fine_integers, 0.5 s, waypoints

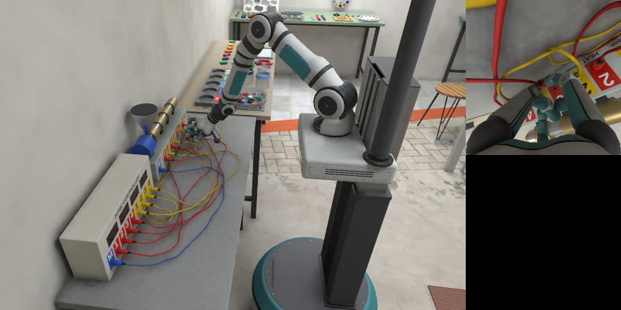R 642 -265 33, 70 -1 -72, 72 -2 70, 38, tips 0 28 100, 11 0 144, 15 20 106, -17 21 107, -14 0 146. Base. Camera 290 1096 872, 9 -82 -56, -99 -11 0
64175,-26528,3309,17838,17479,7131,3757,0,2813,10022,1125,-40,14426,1534,2045,10614,-1665,2082,10729,-1352,26,14553,0,0,0

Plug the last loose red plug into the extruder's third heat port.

66699,-26519,4579,17828,17445,7127,3846,0,2782,10016,-713,173,13267,1523,2039,10599,-1628,2154,10786,603,195,13343,-11,2,-2
